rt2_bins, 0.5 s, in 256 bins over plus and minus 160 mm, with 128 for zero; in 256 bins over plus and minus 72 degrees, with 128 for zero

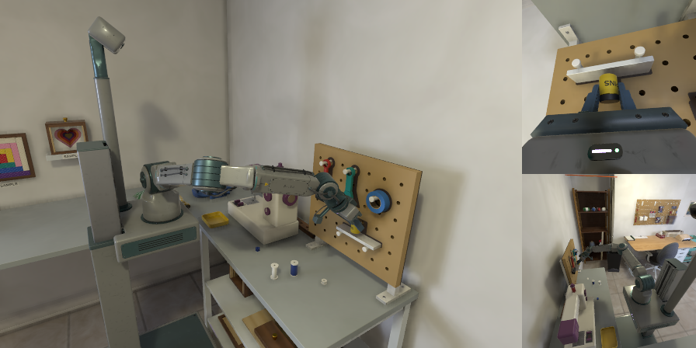R 600 -516 240, 67 -8 -74, 13 99 1, 33. Base. Camera -166 -1123 722, 50 81 -31, 85 -52 1

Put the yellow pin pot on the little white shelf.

0 137 129 116 128 126 128 202 128 128 128
